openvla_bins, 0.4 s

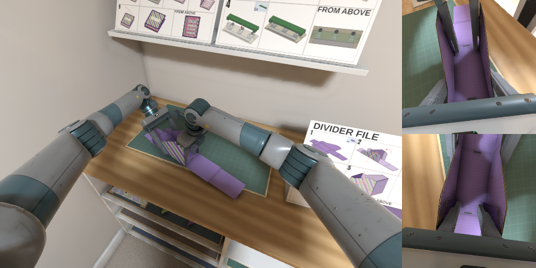R -52 89 807, -16 62 77, 63 -53 56, 45. L -123 50 851, 52 83 20, -63 54 -56, 88. Base. Head 10 43. Camera 649, 0 -73 -69

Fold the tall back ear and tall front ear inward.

143 136 119 130 126 131 47 128 128 128 128 128 128 165 128 128 128 128 128
